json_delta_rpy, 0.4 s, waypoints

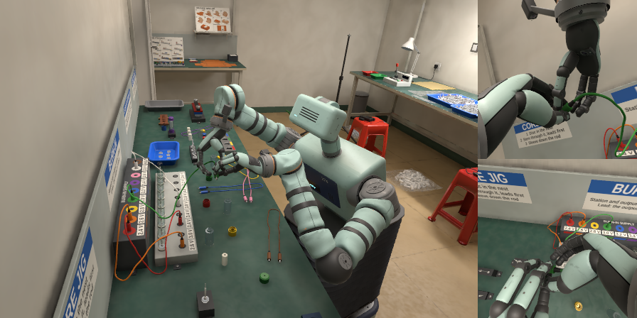R 620 25 322, -1 67 -75, 75 -49 -44, 30, tips 13 18 104, 20 60 105, 5 61 105. L 617 38 321, 76 -40 -51, -61 -17 -77, 6, tips 12 -30 105, 20 -49 106, 5 -49 105. Base. Camera 980 717 747, -48 -76 -45, -86 51 5

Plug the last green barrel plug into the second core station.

{"right": {"position": {"x": -0.1, "y": -0.1, "z": 0.2}, "rotation": {"roll": 0.3, "pitch": 0.2, "yaw": 0.4}, "grip": 0.22, "thumb": {"thumb_x": 0.0, "thumb_y": 6.0, "thumb_z": 0.0}, "index": {"index_x": 0.0, "index_y": -6.6, "index_z": 0.0}, "middle": {"middle_x": 0.0, "middle_y": -6.6, "middle_z": 0.0}}, "left": {"position": {"x": -0.3, "y": 0.4, "z": 0.1}, "rotation": {"roll": 0.5, "pitch": -0.2, "yaw": -0.5}, "grip": 0.00, "thumb": {"thumb_x": 2.8, "thumb_y": -17.1, "thumb_z": -6.0}, "index": {"index_x": -2.0, "index_y": 9.6, "index_z": -3.7}, "middle": {"middle_x": 0.5, "middle_y": 5.5, "middle_z": -2.8}}, "base": {"forward": -0.1, "left": 0.6, "turn_left": 0.1}}
